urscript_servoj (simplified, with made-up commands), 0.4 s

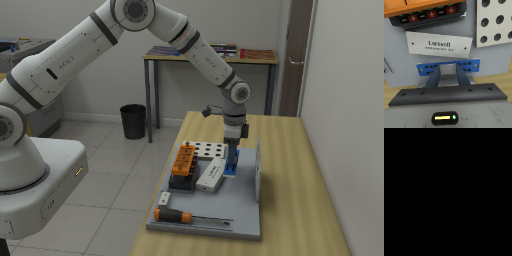R joints -29 49 86 -1 45 33, 600 291 895, 0 -1 -100, 7 100 -1, 39. Torso joints 548. Base. Camera 613 -664 1440, -13 90 -42, 99 15 0
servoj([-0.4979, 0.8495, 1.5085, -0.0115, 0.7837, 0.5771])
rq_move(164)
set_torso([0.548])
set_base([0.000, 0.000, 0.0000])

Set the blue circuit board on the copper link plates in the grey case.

servoj([-0.5512, 0.6267, 1.8235, -0.0126, 0.6967, 0.5900])
rq_move(176)
